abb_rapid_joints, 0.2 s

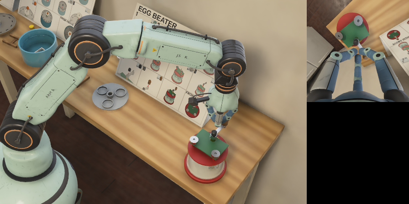R joints 53 26 72 8 77 -79, 343 -436 212, 0 0 -100, 91 42 0, 6, tips 0 -10 147, 9 6 147, -10 6 147. Torso joints 249. Base. Camera -356 -758 1170, 50 41 -76, 63 -78 0
MoveAbsJ [52.9,26.4,71.7,7.5,76.5,-79.4], vmax, fine, tool0;
g_MoveTo 5.8;
Set_thumb [0.0,-9.8,146.9];
Set_index [9.4,5.5,147.4];
Set_middle [-10.4,6.1,147.0];
Set_torso [249.0];
Set_base [0.0,0.0,0.0];

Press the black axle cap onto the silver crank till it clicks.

MoveAbsJ [53.3,25.3,75.5,7.2,73.4,-80.0], vmax, fine, tool0;
g_MoveTo 0.0;
Set_thumb [0.0,-3.8,145.9];
Set_index [3.4,2.5,146.4];
Set_middle [-5.4,3.1,146.0];
Set_base [0.0,0.1,0.0];
